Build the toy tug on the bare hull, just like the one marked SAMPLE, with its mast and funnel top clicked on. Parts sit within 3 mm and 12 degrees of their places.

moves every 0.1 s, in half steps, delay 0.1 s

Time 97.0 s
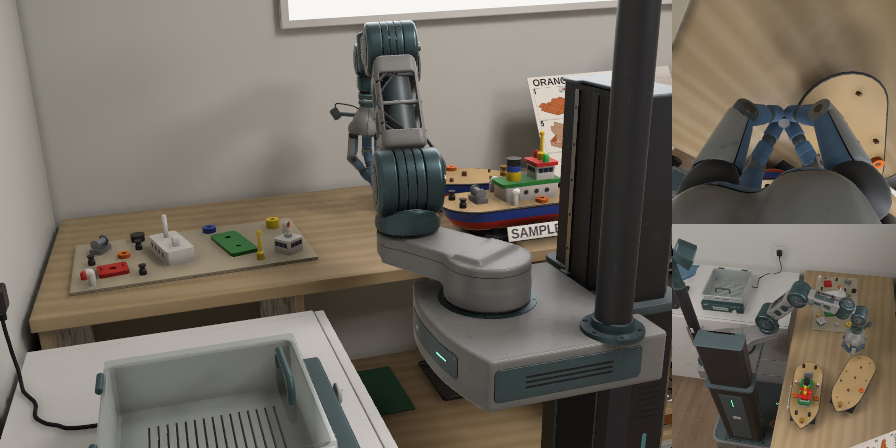C519 R517610672500600501597500524008t500487656i513500657m500514657r486500657e521534599

R519504552500506500500
R510522528
R503518511
R500506504
hold
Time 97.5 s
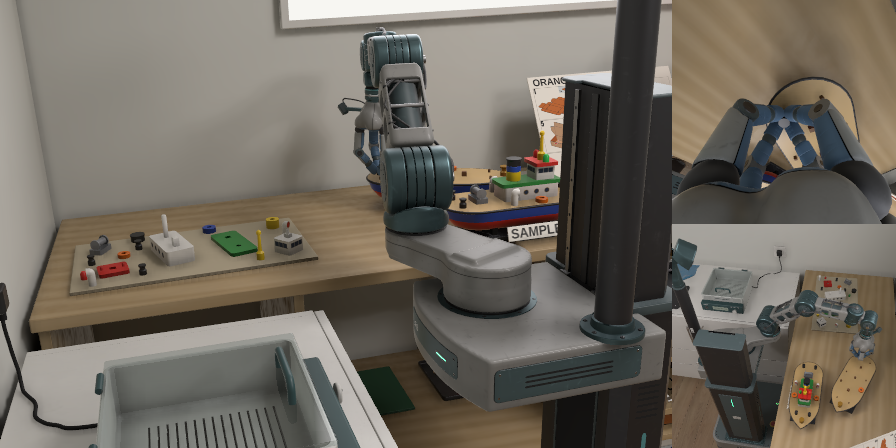C519 R520611682500600500598500521008t500487656i513500657m500514657r486500657e525541610

hold
hold
R501502498499500502500
R503504499
R503506499
R500508500
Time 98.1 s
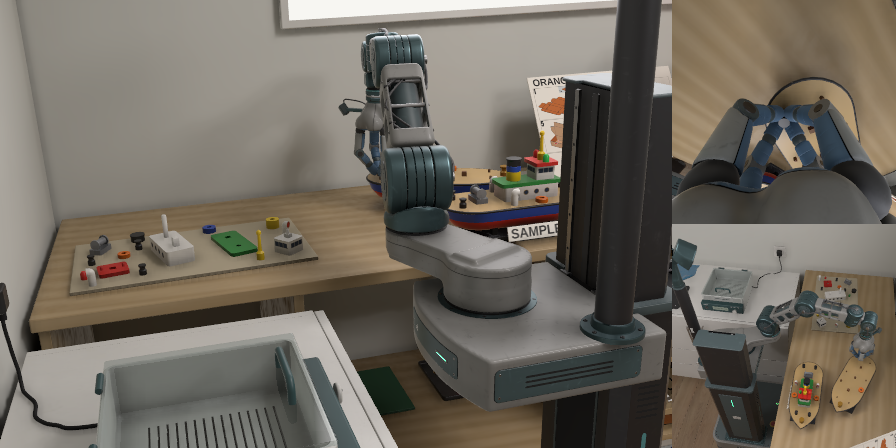C519 R520612682499600500598501521008t500487656i513500657m500514657r486500657e525541610

R500508500
R500510500
R500510500
R500508500
hold
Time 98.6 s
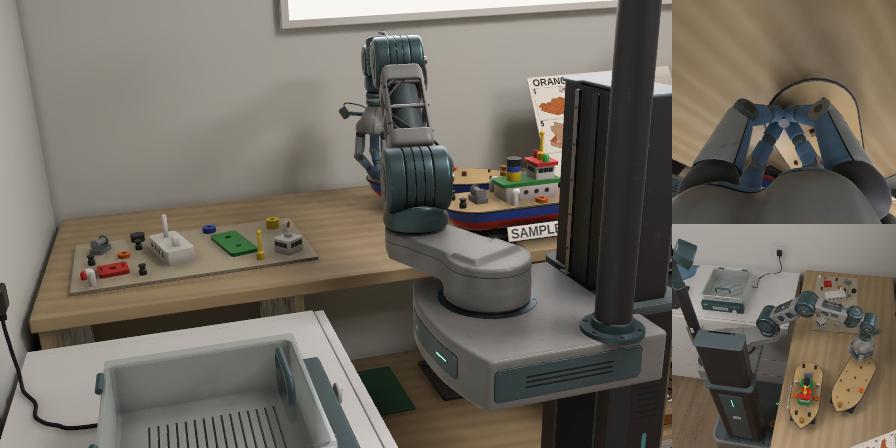C519 R520614681499600500598501521008t500487656i513500657m500514657r486500657e525541610

hold
Rt500503499i494500497m500494497r506500497
Rt500501500i501500500m500501500r501500500
Rt500498500i502500500m500502500r498500500
Rt500496500i504500500m500504500r496500500
R502504501t500494500i506500500m500505500r494500500
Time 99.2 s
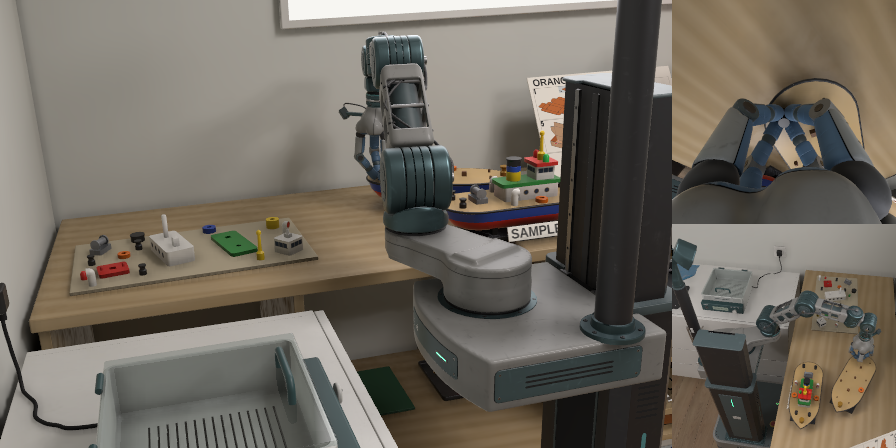C519 R520614681499600500598501521011t500486657i515500657m500515657r485500658e525541610

Rt500494500i506500500m500505500r494500499
R500500500r494500500
Rt500499500i503500500r494500500
Ri502500501m500502501r498500501
Rm500502501r501500501
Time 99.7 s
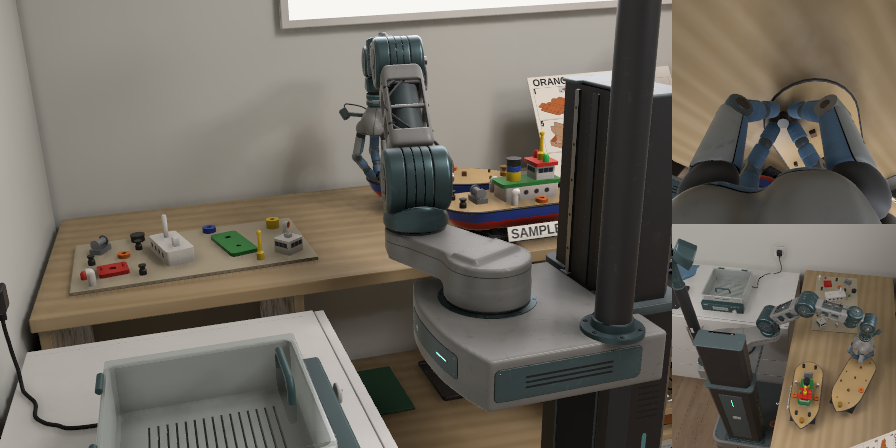C519 R520614682499600500598501521022t500479657i521500657m500520657r477500657e525542610

hold
Rr502500500
Ri499500500m500499500
R500496500m500499500
R500484500
R493468496
R483456486500496500500
